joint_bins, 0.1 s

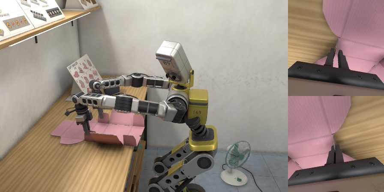R joints 97 -9 -94 35 -74 98 45, 526 37 50, -15 3 -99, -1 -100 -3, 2. L joints 112 32 -121 62 -60 92 23, 532 268 61, -17 0 -99, -1 -100 0, 14. Torso joints 230. Base. Camera -35 1635 863, 16 -91 -37, -98 -18 0

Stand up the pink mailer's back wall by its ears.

135 129 122 150 120 124 148 0 133 126 124 141 121 126 144 33 128 128 128 128
